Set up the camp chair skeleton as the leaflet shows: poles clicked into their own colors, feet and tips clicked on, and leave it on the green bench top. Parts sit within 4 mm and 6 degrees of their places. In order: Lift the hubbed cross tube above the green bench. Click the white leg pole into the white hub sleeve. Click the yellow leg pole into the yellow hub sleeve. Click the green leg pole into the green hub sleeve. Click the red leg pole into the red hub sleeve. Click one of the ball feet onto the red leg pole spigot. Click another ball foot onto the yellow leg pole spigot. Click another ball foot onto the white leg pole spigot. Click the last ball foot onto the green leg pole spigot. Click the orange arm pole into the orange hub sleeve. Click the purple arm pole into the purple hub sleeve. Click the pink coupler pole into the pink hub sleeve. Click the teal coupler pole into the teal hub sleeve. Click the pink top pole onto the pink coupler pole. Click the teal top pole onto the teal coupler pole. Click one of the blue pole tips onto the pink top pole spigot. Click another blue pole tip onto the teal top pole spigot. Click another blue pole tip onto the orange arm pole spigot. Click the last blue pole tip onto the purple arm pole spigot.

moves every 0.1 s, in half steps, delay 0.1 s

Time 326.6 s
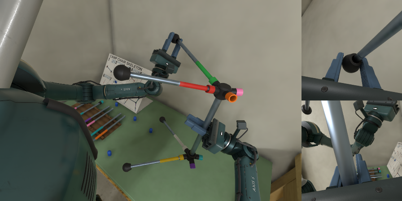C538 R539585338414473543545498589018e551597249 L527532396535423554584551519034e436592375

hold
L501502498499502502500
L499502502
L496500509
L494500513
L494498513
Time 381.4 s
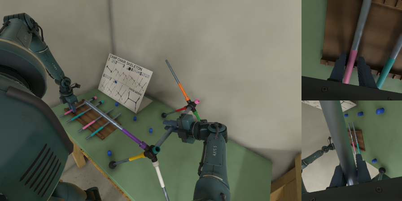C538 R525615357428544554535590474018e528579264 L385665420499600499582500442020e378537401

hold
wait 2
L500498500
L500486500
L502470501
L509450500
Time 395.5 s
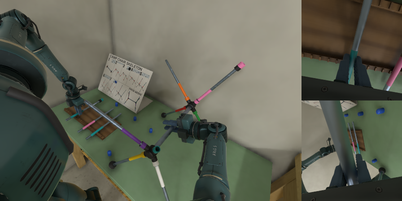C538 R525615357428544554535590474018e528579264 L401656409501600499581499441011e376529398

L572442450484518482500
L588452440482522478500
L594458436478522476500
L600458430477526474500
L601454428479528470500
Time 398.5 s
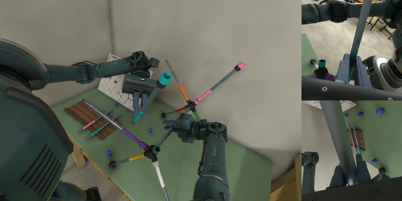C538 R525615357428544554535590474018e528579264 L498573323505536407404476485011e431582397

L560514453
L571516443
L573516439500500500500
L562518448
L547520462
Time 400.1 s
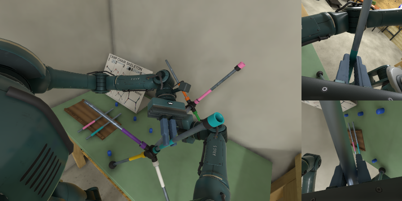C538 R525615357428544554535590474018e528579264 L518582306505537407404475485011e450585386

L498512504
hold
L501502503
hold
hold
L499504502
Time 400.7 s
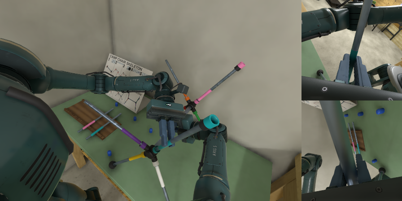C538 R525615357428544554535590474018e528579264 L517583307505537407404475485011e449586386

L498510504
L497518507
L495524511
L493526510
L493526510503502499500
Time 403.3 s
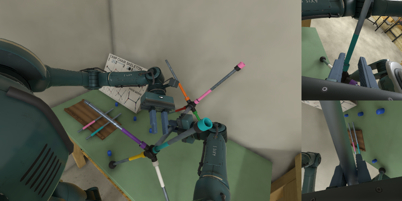C538 R525615357428544554535590474018e528579264 L511590324512544411412464470028e435584395

L440570571517454548500
L435574571521452550500
L433574570522452548500
L427574574520450547500
L424570572519450544500
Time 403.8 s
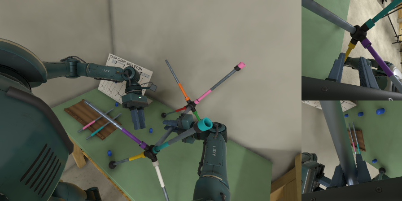C538 R525615357428544554535590474018e528579264 L493608343524567430455443431028e408575403

L423566570518452542500
L424562568517454539500
L420560570518454537500
L415560572520452536500
L410558572521452534500
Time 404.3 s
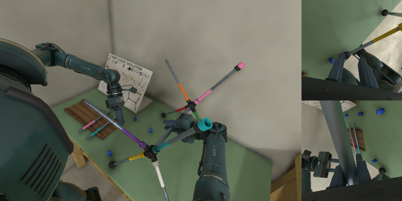C538 R525615357428544554535590474018e528579264 L471625361523586454511451414028e387562403

L408556572520452532500
L406554573521452530500
L404552572522454528500
L399548572522454528500
L399544572522456524500
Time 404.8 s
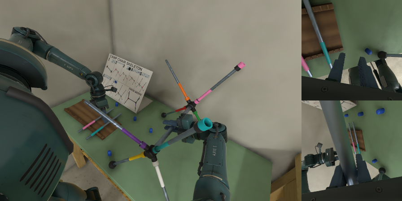C538 R525615357428544554535590474018e528579264 L445639380513597480558477422028e374547400

L400542570523458522500
L406538564521460521500
L427528547516468517500
L451518532511480510500
L476510517506490505500
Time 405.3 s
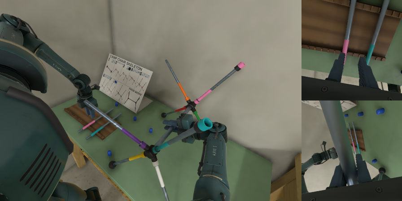C538 R525615357428544554535590474018e528579264 L424647394501600499581499442028e370539397

hold
hold
hold
hold
L503514499
L501530498499502502500
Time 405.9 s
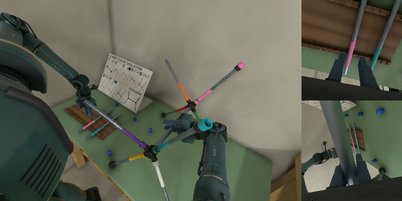C538 R525615357428544554535590474018e528579264 L423647395500600500582500443028e371539397

L499550497
L498562499
L498560499
L500548500498502499500
L503534499
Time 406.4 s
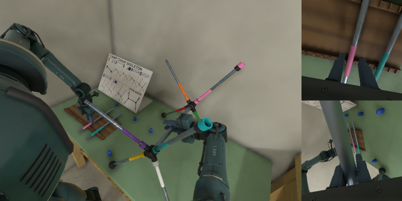C538 R525615357428544554535590474018e528579264 L423661394499600499582500442028e374550400

L502522501500500500472
hold
L500502500
hold
hold
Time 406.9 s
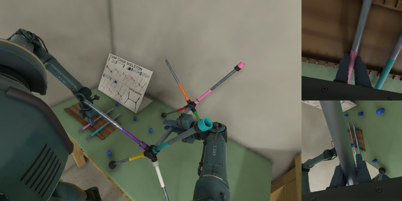C538 R525615357428544554535590474018e528579264 L423665394500600499581500442011e375552400

hold
L502498501
L502486501
L504468502
L509444500501502498500
L521428497502504496500
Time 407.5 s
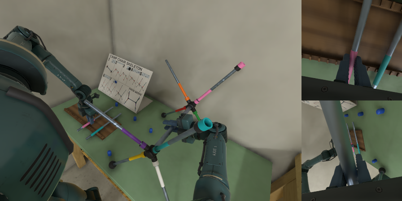C538 R525615357428544554535590474018e528579264 L423658394500600499581499441011e373547399

L552424494502506490500
L582432490505510485500
L599440487507512481500
L604448485508514479500
L612446484507514477500
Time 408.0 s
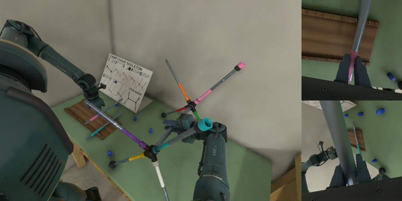C538 R525615357428544554535590474018e528579264 L444640391514599504575492434011e373546399

L616444484507516477500
L616440484508516477500
L615438482510516478500
L611434480510514478500e557548516
L610432479512514479500e567540517
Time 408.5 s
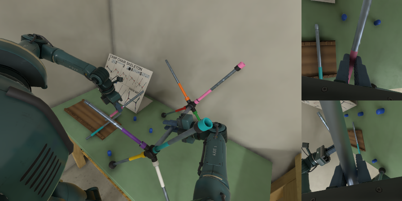C538 R525615357428544554535590474018e528579264 L474624386535593508562484423011e384559403

L608430478511516481500e573540515
L606430477511516481500
L603432478511514481500
L598434480513514482500
L597432477513514482500
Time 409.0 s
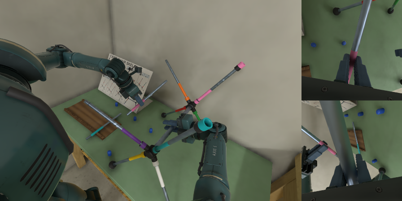C538 R525615357428544554535590474018e528579264 L501606381552585512548483414011e405568405

L599426474513514482500
L598422471515514483500
L597418469515514483500
L595418468517514484500
L595416468518514482500
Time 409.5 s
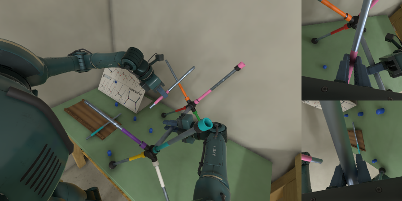C538 R525615357428544554535590474018e528579264 L527584373566574515534489407011e431569402

L593418467518514482500e585470476
L593416467516514481500e579464473
L591416466518512482500
L589414462518512484500
L585412461521512483500
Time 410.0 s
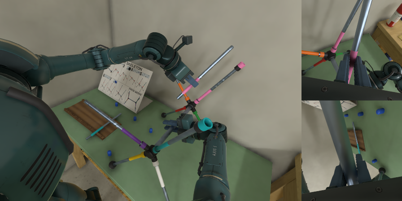C538 R525615357428544554535590474018e528579264 L551562363578560518522500402011e453559394

L583410460521512483500
L580416458519512483500
L574418460518510484500
L573418462518510484500
L573420462518510484500
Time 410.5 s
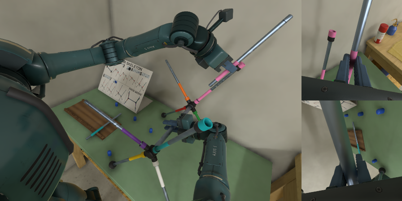C538 R525615357428544554535590474018e528579264 L570541353586547519514515402011e466549384

L558440470515508487500
L538460480511506492500
L519482493504504495500
hold
hold
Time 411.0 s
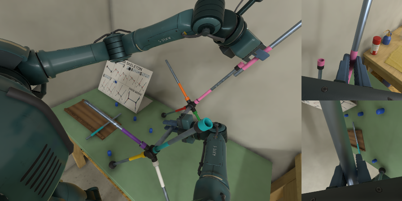C538 R525615357428544554535590474018e528579264 L580529347591538518509524403011e474541374

L503502504500500500500
hold
hold
L511498510500498500500
L522496524503496499500
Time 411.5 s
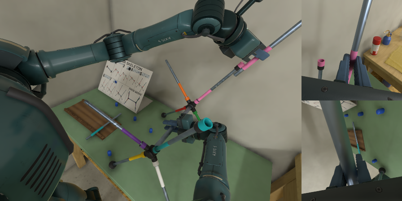C538 R525615357428544554535590474018e528579264 L581529347591538518509524403011e474541374

L539492543503492499500
L554488559504490497500
L565482568505488498500
L568482572506488496500
L556488564506490496500
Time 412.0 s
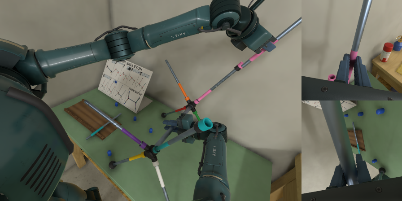C538 R525615357428544554535590474018e528579264 L595525362589536528519527406011e479535363

L540498550505492498500
L522504533503494499500
L508508515
L501508507
hold
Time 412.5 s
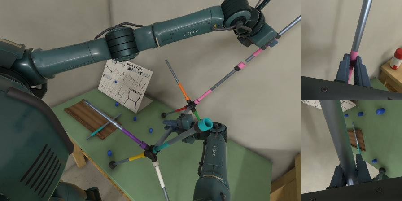C538 R525615357428544554535590474018e528579264 L600526370588534532523529407011e481532357

hold
hold
L500504500
L499508502
L496516505
L496518505
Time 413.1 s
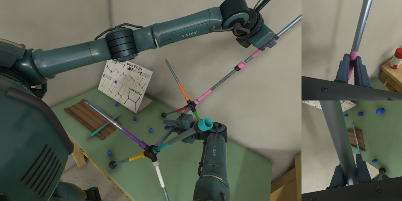C538 R525615357428544554535590474018e528579264 L600527370588534532523529407011e481534359

L496516505
L499510502
L501506503
hold
hold
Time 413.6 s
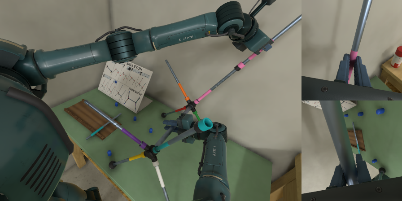C538 R525615357428544554535590474018e528579264 L598529370588534532523529407011e480536361

L501504503
L498510504
L494518504
L490526506
L489528508
L492528507498500504500
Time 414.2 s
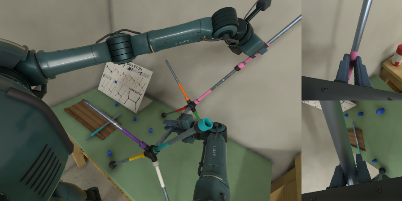C538 R525615357428544554535590474018e528579264 L596533371589533532523529407011e478539367

L494528508
L494530508
L495532511
hold
hold
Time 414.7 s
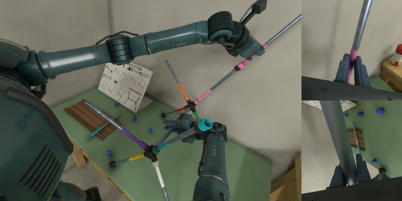C538 R525615357428544554535590474018e528579264 L596534371589532531522530407011e477541368

hold
L501520507
L504514506497498505500
L505508504
L505502503498500504517
L505502503499500502500
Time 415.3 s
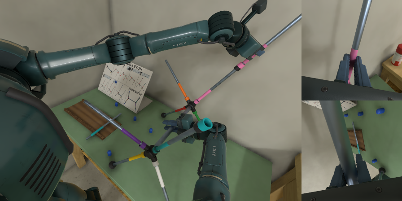C538 R525615357428544554535590474018e528579264 L596534371589534532522529407011e478540367

hold
L502500501
L500500500
L493498497
L480494495
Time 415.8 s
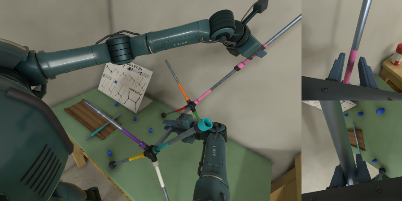C538 R525615357428544554535590474018e528579264 L596534371589534532522529407028e478540368

L462494491499500502500
L445500489496498503500
L435522498493496506500
L431548509488494507500
L425572522483492512500
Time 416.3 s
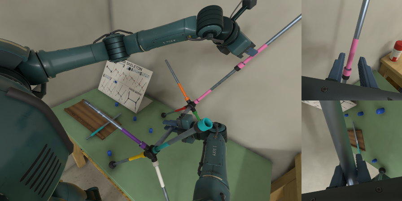C538 R525615357428544554535590474018e528579264 L582535369587537532523526406028e470544380

L420590528480492515500
L417596529480490515500
L417598529480490515500
L415598526480490515500
L413596525480490515500
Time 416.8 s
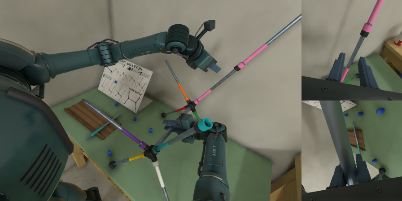C538 R525615357428544554535590474018e528579264 L560558376579552532529513405028e454558394

L412590522479488517500
L414588519481488517500
L412588518482488518500
L407590518481488517500
L406592517481488517500
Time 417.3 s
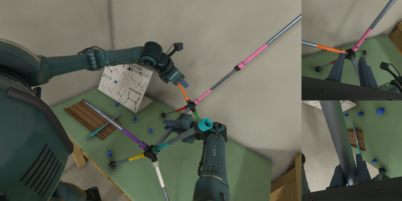C538 R525615357428544554535590474018e528579264 L536580381568567529538502408028e435567402

L404592516480486519500e418514519
L400590515482486520500
L399584512482486520500
L401580508482486520500
L404574505483486521500
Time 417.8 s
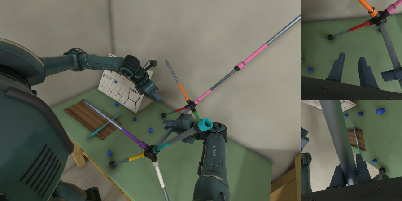C538 R525615357428544554535590474018e528579264 L510603385552582524550494413028e413569405

L403576505483486521500
L397578507482484520500
L394578505482484520500
L393576502483484521500
L391570501484482524500
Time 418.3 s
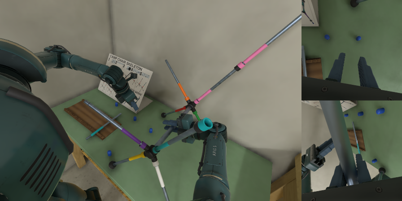C538 R525615357428544554535590474018e528579264 L482623386534593516562491422028e392565404

L390566499484480525500
L394562499484482524500
L398560496485482522500
L398558496485482522500
L400556497485484522500
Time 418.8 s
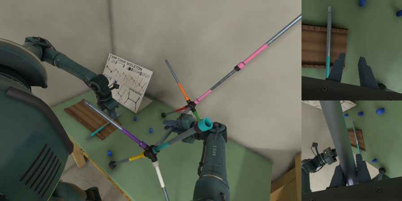C538 R525615357428544554535590474018e528579264 L454640385512599507576495435028e380556402

L421544498490486517500
L448530497492490512500
L476516500
hold
hold
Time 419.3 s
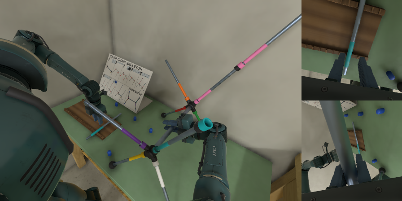C538 R525615357428544554535590474018e528579264 L438648384501600500582499443028e377553401

hold
L500514500
L498530499
L499548497501502503500
L499560497
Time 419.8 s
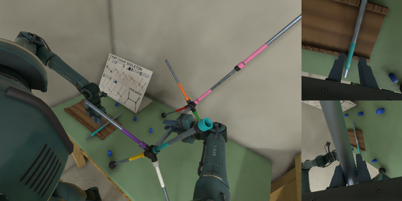C538 R525615357428544554535590474018e528579264 L438653384500600500582500442028e378556401

L498560499
L497548501
L502532501
L502520501500500500472
hold
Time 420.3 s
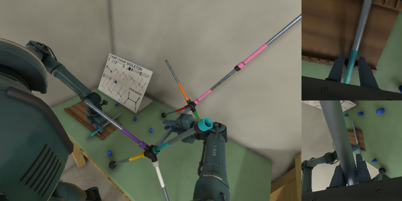C538 R525615357428544554535590474018e528579264 L438665384500600500581500442026e381564401

hold
hold
hold
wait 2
L500486500
L502468501
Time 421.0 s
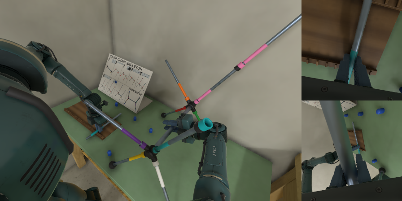C538 R525615357428544554535590474018e528579264 L437665384500600500581500442011e381563401

L511442501499502497500
L522426500498506495500
L545422499497514488500
L569428500496520480500
L591430499493526472500
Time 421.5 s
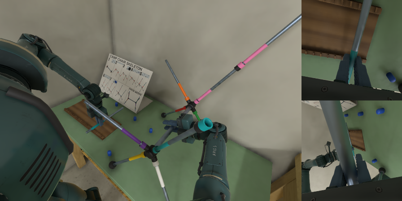C538 R525615357428544554535590474018e528579264 L442650383504600499578496438011e378555401

L604428496493528468500
L605426493494530466500
L602422486494532466500
L592416475496530467500
L582410463497530470500e518502509
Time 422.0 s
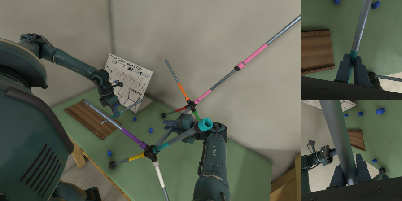C538 R525615357428544554535590474018e528579264 L470628381533594488552471420011e382556403

L573410459498528472500
L569410457499528473500
L566408454499528473500
L567406452499530473500
L562404445499530473500
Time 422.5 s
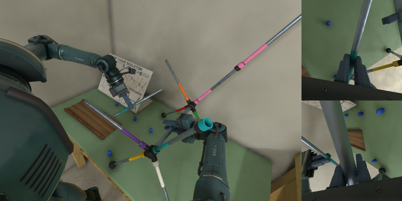C538 R525615357428544554535590474018e528579264 L489603369551583476520461410011e391559405

L554404437499530473500
L545402428501530474500
L538404425501528474500e564504506
L531408426502528477500e564496506
L530410428502528477500
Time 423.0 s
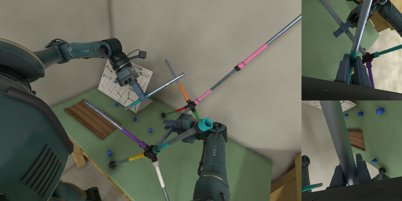C538 R525615357428544554535590474018e528579264 L501577351560570461486461409011e407561407

L531408426502528477500
L531406422502528477500
L524408416503528475500
L516412410503530475500
L510416405505530476500
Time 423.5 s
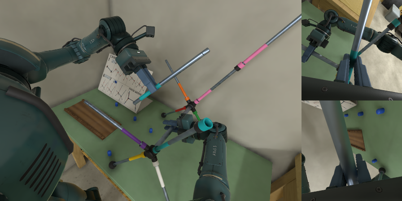C538 R525615357428544554535590474018e528579264 L508553330562558447455471415011e431558405

L504420402504530478500
L503424406504528478500
L502428408504528478500
L503428410506528478500
L502430412505526480500
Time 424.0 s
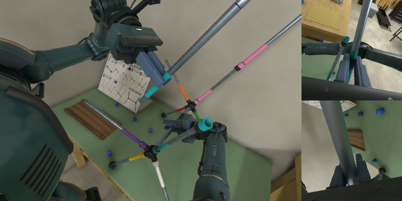C538 R525615357428544554535590474018e528579264 L509532305557549434430487430011e453548395

L500444431503522484500
L501464456501514489500
L502482481
L503494495499502497500
hold
